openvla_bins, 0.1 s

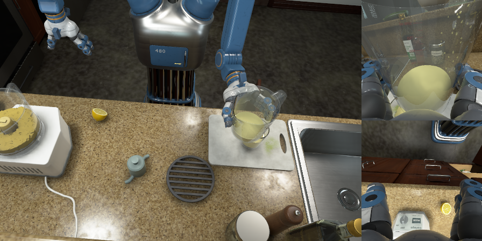R -412 -275 883, -4 55 84, 100 8 0, 115, tips 0 -72 116, 15 70 117, -15 70 117. L 202 -12 705, 19 88 -43, -98 20 -2, 102, tips 0 64 116, 15 -62 118, -16 -59 118. Camera 1238, 4 -54 -84

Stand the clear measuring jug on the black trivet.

128 128 128 128 128 128 255 128 128 128 128 128 128 128 128 128 113 138 124 124 125 134 193 128 128 128 128 127 128 129 128 128
